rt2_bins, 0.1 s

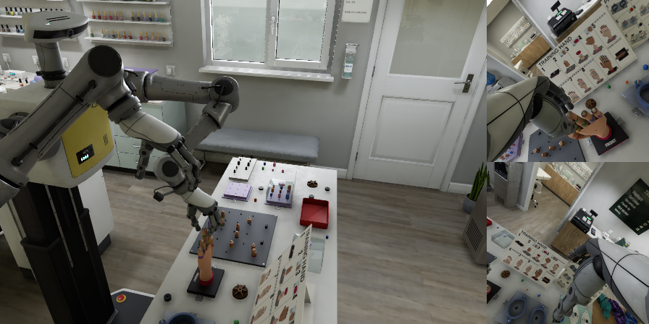R 514 -260 572, 0 0 -100, 100 0 0, 104, tips 9 -10 133, 25 112 135, 7 113 135, -11 113 131. L 493 -22 226, 0 4 -100, -100 1 0, 25, tips 15 -30 134, 25 -71 135, 7 -71 136, -11 -45 68. Base. Camera 811 -813 951, -20 85 -49, 97 24 1

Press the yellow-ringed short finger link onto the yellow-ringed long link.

0 128 128 128 128 128 128 0 128 128 128 128 128 128 128 128 128 128 128 128 131 141 128 128 128 120 197 128 128 128 128 128 128 128 128 128 128 128 128 128 128 128
